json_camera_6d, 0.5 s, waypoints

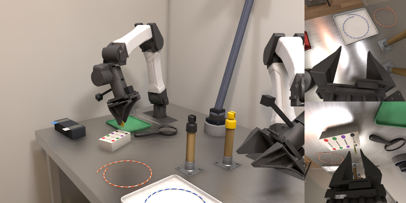R -116 73 1011, 33 94 4, 52 -22 83, 28. L 233 132 652, -74 67 3, -13 -19 97, 75. Camera 425, 1 -96 -27
{"right": {"position": [-0.116, 0.073, 1.011], "rotation": [-0.792, 0.247, 0.558, 0.516, -0.217, 0.829], "gripper": 0.028}, "left": {"position": [0.233, 0.132, 0.652], "rotation": [-0.659, -0.715, -0.233, -0.134, -0.194, 0.972], "gripper": 0.075}}

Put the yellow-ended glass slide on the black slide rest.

{"right": {"position": [-0.117, 0.077, 1.012], "rotation": [-0.790, 0.250, 0.560, 0.519, -0.216, 0.827], "gripper": 0.000}, "left": {"position": [0.233, 0.132, 0.652], "rotation": [-0.659, -0.715, -0.233, -0.134, -0.193, 0.972], "gripper": 0.075}}
